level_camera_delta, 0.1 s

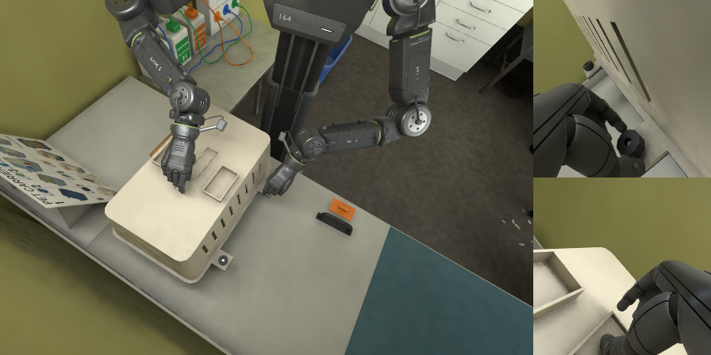R -127 605 276, -5 95 -30, -16 -31 -94, 17, tips 12 19 104, 12 61 105, 6 37 62, -8 34 55, -18 33 50. L 103 751 343, -17 99 0, 58 10 81, 19, tips 12 -17 105, 12 -62 105, 6 -37 62, -8 -33 55, -18 -33 50. Base. Camera 903, 11 89 45, 99 -12 0

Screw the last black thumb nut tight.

R498510500500500500517t499482500i500500500m500500500r500500500l500500500 L497502499502497500501t500501500i500500500m500500500r500500500l500500500
